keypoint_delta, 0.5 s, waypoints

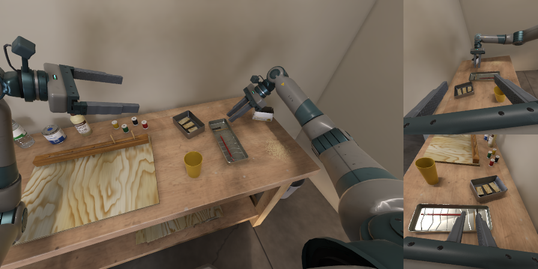R 140 535 636, -66 74 -8, -15 -3 99, 28. L -216 267 422, 72 44 54, 54 14 -83, 128. Camera 648, 0 72 70, 100 0 0

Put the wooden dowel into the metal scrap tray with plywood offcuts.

R474558539520503473505505469 L499500499501500501501500501
